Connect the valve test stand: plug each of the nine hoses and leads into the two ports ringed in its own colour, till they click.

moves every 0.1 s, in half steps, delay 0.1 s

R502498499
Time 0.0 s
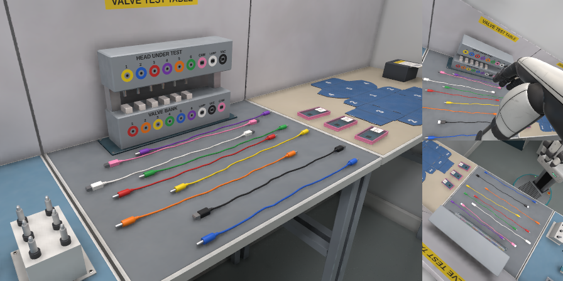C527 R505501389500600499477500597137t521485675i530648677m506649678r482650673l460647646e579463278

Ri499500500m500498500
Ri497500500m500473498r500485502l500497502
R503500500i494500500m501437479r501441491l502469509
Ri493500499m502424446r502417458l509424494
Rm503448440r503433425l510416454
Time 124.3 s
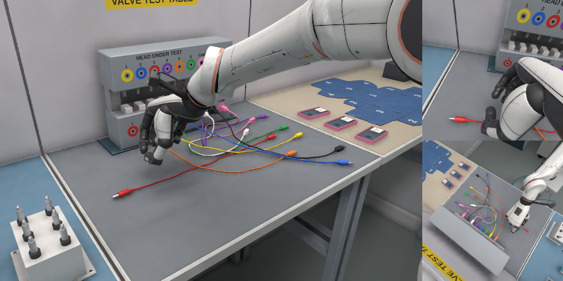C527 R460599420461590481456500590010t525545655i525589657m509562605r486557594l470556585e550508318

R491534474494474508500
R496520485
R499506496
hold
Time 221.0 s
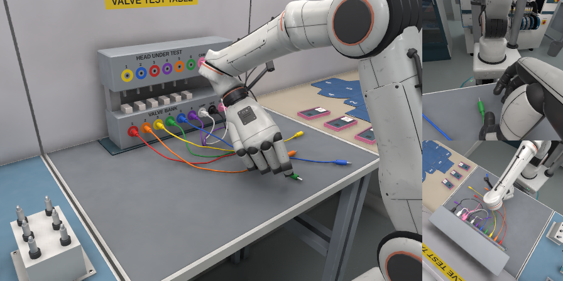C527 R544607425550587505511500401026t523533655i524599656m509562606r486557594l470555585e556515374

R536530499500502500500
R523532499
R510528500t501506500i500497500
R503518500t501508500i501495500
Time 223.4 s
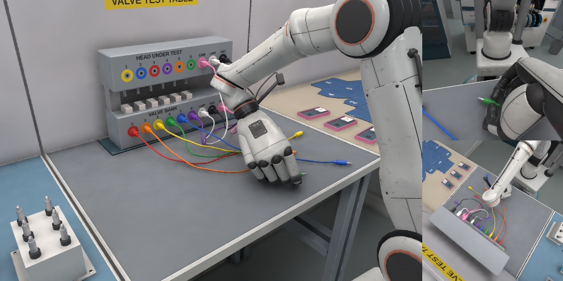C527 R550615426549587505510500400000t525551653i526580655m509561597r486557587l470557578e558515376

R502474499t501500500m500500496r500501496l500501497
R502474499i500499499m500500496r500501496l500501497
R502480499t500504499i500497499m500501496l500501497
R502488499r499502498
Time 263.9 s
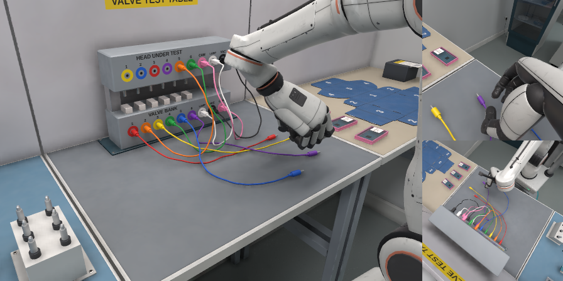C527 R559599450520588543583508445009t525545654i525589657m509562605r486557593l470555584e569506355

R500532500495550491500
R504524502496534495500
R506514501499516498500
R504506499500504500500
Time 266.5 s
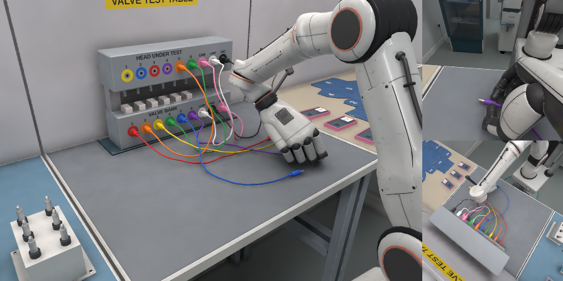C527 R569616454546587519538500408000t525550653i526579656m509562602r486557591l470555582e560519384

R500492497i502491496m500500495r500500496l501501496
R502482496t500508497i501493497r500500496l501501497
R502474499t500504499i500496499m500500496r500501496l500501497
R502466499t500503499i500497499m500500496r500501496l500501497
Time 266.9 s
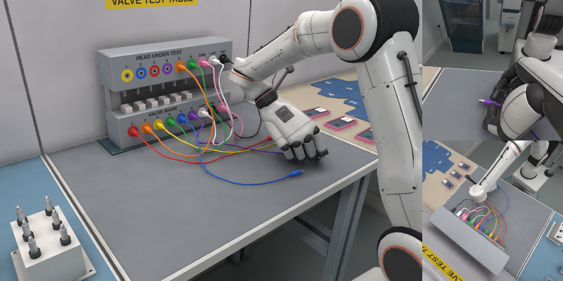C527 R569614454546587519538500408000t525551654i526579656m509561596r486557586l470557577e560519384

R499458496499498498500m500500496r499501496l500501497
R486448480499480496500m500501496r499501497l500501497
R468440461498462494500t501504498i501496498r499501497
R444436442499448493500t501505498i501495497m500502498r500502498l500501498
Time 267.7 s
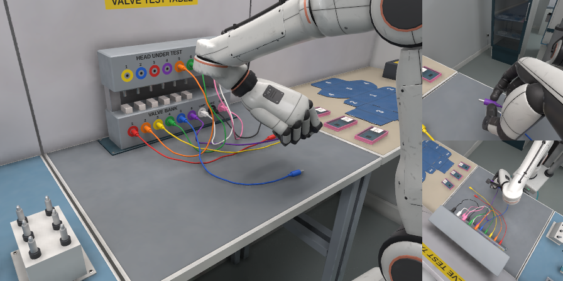C527 R550590439536584541581494441000t525551654i526579656m509564589r486561580l469559572e563507358

R400444466498438491500t501509496i502491496
R396446484496440493500
R393446500495440491500
R395448517494440489500
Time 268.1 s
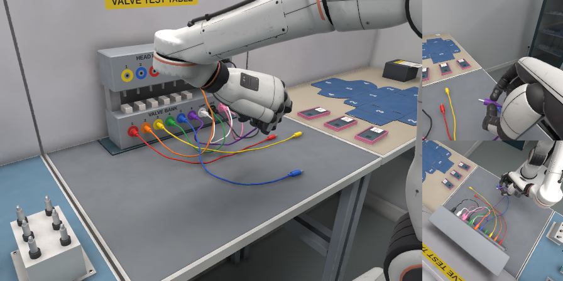C527 R527578433519583553598488484000t525551654i527579657m509564589r486561579l469559572e566505347

R396450534492442491500
R400456551492448491500
R404458563494450489500
R409464575495454491500
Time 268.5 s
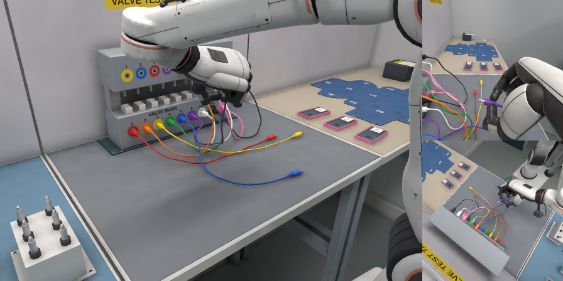C527 R503568442505585552594479526000t525551654i527579657m509564589r486561579l469559572e562506347

R415470583496458493500
R422480591498462491500
R430486591499468493500
R446496579500478497500
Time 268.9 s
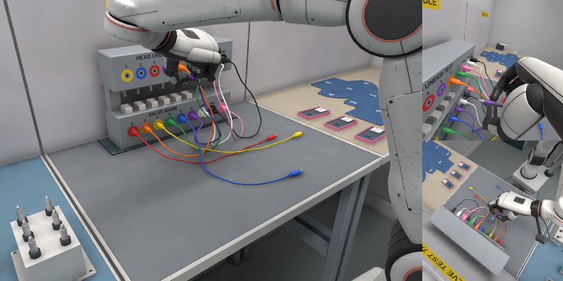C527 R484563460497588548581473553000t525551654i527579657m509564589r486561579l469559572e553509354

R465502558503486500500
R479502538
R491500520503496503500
R498502510t502508497i501493497
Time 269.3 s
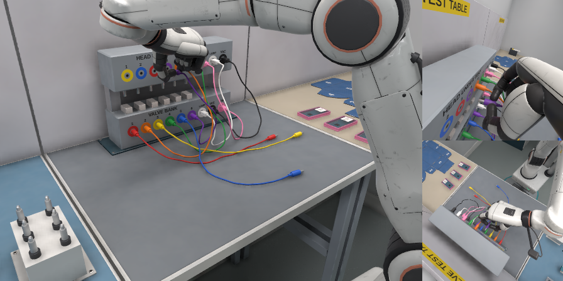C527 R476563471495588548575472560000t525551654i527579657m509564589r486561579l469559572e546513360

R501500504t501505498i500496498m500500499
Rt501504499
R503498500501500502500i500496498m500500501l500500501
Rr499500501
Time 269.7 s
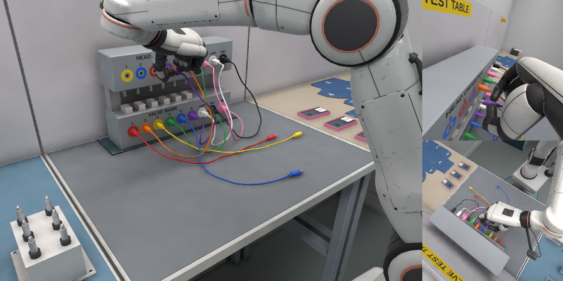C527 R476563472493587548575473560000t525551655i526579657m510564588r486561579l469559572e545514361

hold
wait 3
R504496499
hold
hold
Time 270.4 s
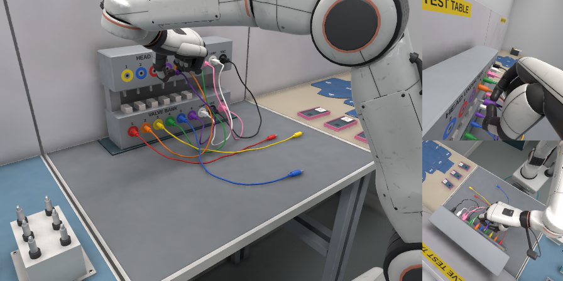C527 R476563472493587548575473560000t525551655i526579657m509564590r485561580l468559573e545513361

hold
R499500506505504503500
R495500509509506508500
R493500511508506506500
R496496511505504503500
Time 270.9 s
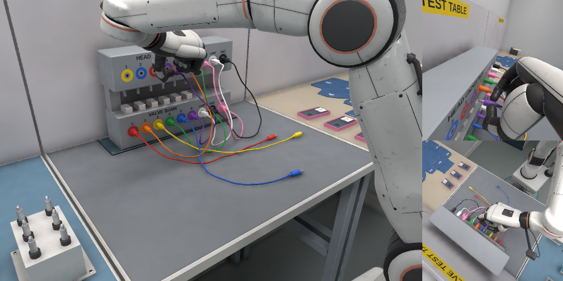C527 R475563473492585551578473557000t525551655i526579657m509564590r485561580l468559573e545514361

R496498508
R498498507
R498498507
R498498507
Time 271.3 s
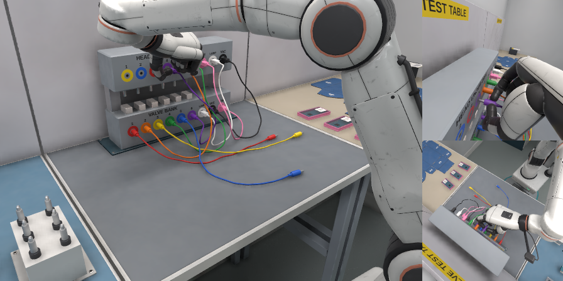C527 R474563475492584554579473555000t525551655i526579657m509564590r485561580l468559573e542515363

hold
hold
Rt502506497i501495498l501500500
R502498499t501505498i500496499
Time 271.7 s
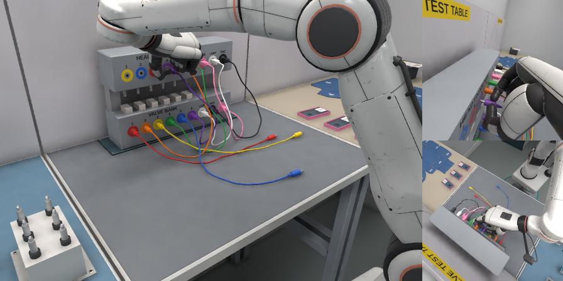C527 R473563476492584554579473555000t525551655i526579657m509564590r485561580l468559573e542516363

hold
Rt501507497i501494497
R501498502t502510495i502491495
R500498503t502513494i502489494
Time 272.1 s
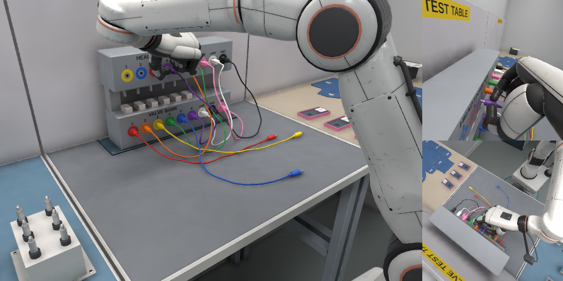C527 R473563476492584554579473555000t525551655i526579657m509564590r485561580l469559573e542516363

R498496504t503515493i503487493r500501499
R497496505t503517491i503485491m500500499
R498496507t503518490i503483490
R498498507t504520489i504481488
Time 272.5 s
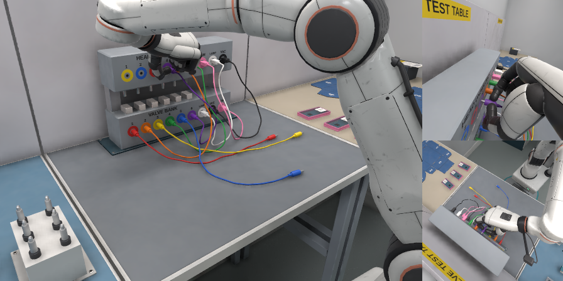C527 R472563477492584554579473555000t525552655i526579657m509564590r485561580l469559573e541517364

Rl501500499
hold
Rr500500499
hold
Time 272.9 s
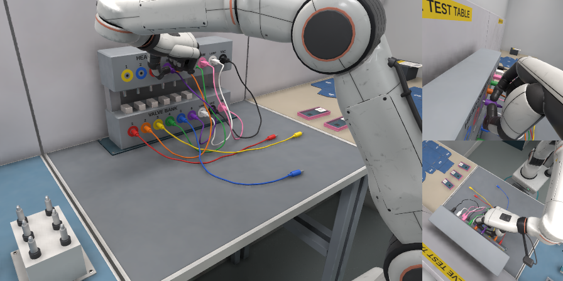C527 R472563477492584554579473555000t524552654i526579657m510564589r486561579l469559572e540517364

Rt503515492i503485492
R503498500t501505498i501495498
Rt500499500i500501500l500500501
R504500499t500498500
Rt500498500i500502500
R505498496t500497500i499503500
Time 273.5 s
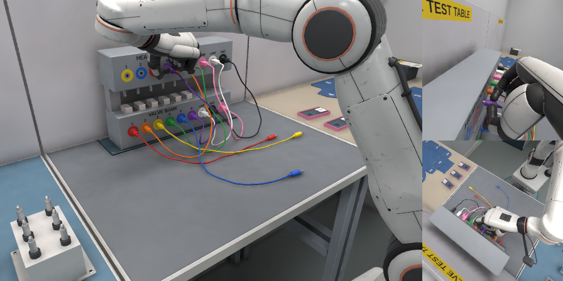C527 R472563477492584554579473555000t524551655i526580657m510564589r486561579l468559572e541517364

R506498492501498502500i499503500l501500500
R513500487503496503500t500499500
R516500482504496505500t500504500i500496499m499498517r500496514l502496512
R518502480504496505500t501506500i501494500
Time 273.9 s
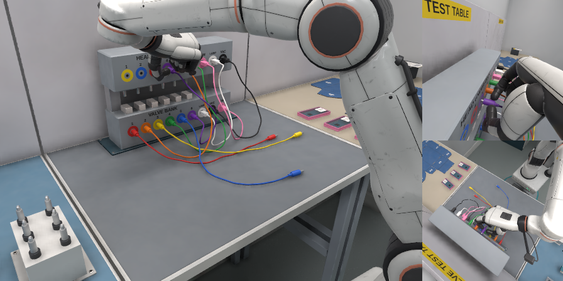C527 R473563476490583554578473556004t524548655i525583657m510564589r486561579l469559572e543515362

R514502483504496502500r500498511
R510500490501496502500t500504500i500500499m500501503
R505498496t500503500i500501499
R503496503500500500500t500504500
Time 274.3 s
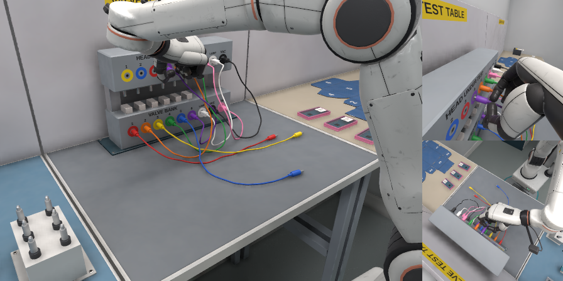C527 R475564473486582556577473558000t525554655i526579657m509562605r486557594l470555584e548512359

R498496504t500504500
R497496505t500504500
R494496508t500504500
R492496509t501504500
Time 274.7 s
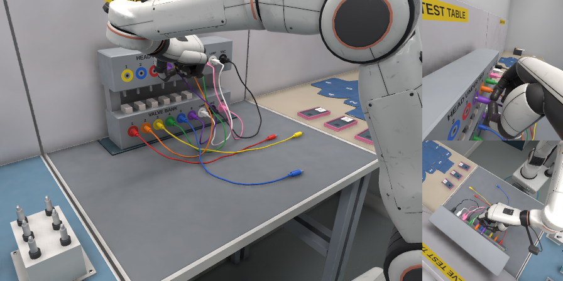C527 R474564473487582556577473558000t524558655i526580657m509562606r486557594l470555584e547512359

R489496512t501500500
R489496515t502503498i501496498m500500498r500500499l500500499
R490496513m500500497r500500497l500501498
R490496513i501495499m500500496l500501497
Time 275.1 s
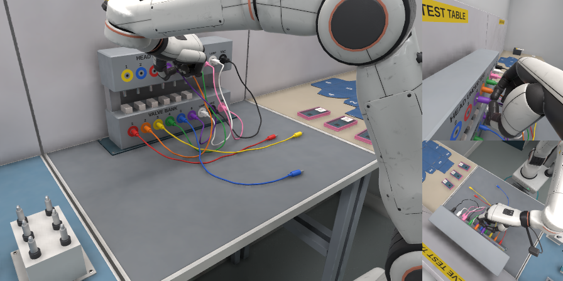C527 R474563474487582556578473557000t523560654i526581656m509562605r486557594l470555584e546513360

Rt502504498m500500497r500501497
Ri501494498m500500497r500501497l501500498
hold
Rt502505497i501493497m500500498l500500498
R490500510
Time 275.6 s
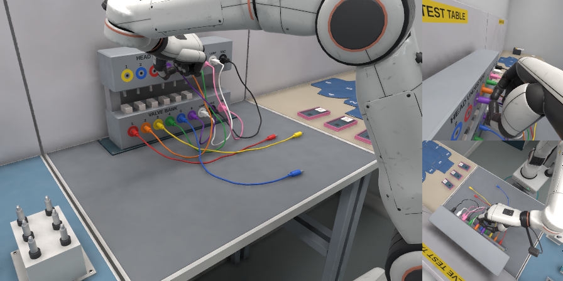C527 R474563474487582556578473557000t523560654i526581656m509562600r486558589l470556580e546513360

R489502509t502507497i501492497m500500498r500500499l500501499
R486502509
Rt503508496i502490496r500500498l501501499
R486504511
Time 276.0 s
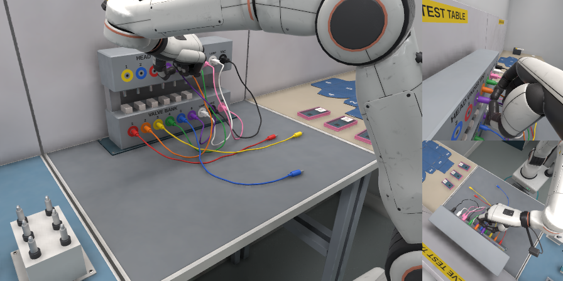C527 R474563474487581557578473557000t523561654i526581656m509562598r486558588l469557579e546513360

hold
Rt503509495i502489495m500500499r500501499l500500499
R492500509
Rt502511495i502488495m500500498r500501499
hold
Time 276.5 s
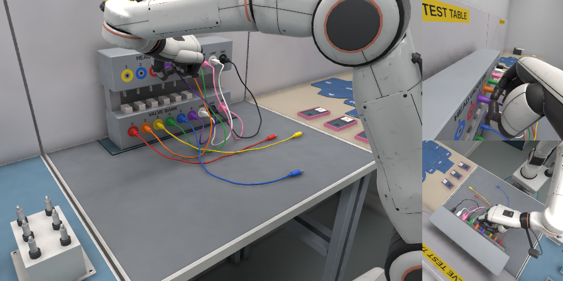C527 R473563474487581557578473557000t524561654i526581656m509562596r486559586l469557578e545513360

Rt503512494i503486494r500500499l501500499
R494500508m500500499
R500500503t502505496i502491496m500500502r500500501l501500501
R503498497t501493499i500500498m500499506r500499503l501499505
R506498495t500485502i498507500m499500509l500499506
R506498492t500485501i498508501m499500507r499500503l500499506
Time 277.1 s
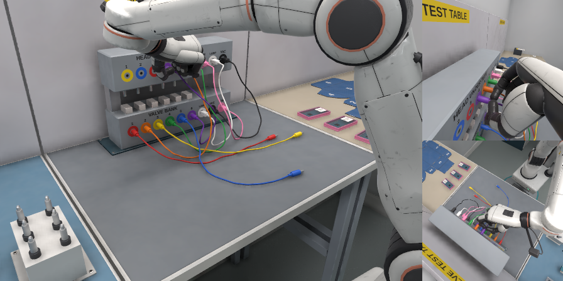C527 R473563474486581557577473557000t525559654i526580656m509562598r486559587l470557579e546513360

R510490490r499500503l500500503
R514480486t500497499r500500503l500499502
R519468479r500500503
R524460472
